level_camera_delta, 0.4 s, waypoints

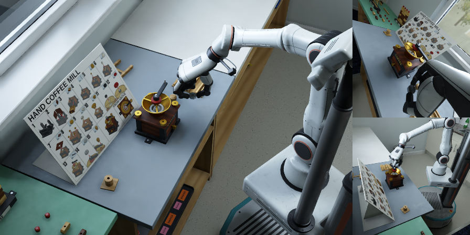R 53 1318 1289, -1 100 1, -99 -1 -12, 12, tips 24 42 155, 25 88 157, 9 63 94, -14 59 83, -31 58 76. Base. Camera 1389, 0 74 67, 100 1 0

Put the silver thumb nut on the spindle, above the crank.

R476416456499523500488t501506498i501494497m500501496r500501497l500501498 B500500500
